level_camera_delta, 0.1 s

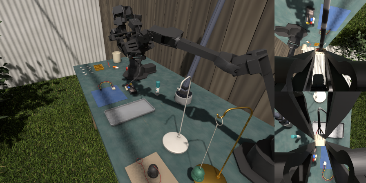R -48 229 723, 19 95 -25, -82 2 -57, 23. L -33 227 701, -46 62 63, -81 -1 -58, 22. Camera 526, -1 53 85, 100 1 0

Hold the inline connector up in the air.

R500500500500500500521 L500501500500500500495
